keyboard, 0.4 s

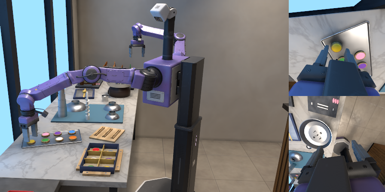R -45 411 2302, 0 100 0, 92 0 39, 94. L -561 681 1356, 1 100 0, 28 -1 96, 53. Base. Camera 723, 1 31 95, 100 -3 0

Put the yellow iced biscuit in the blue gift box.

-
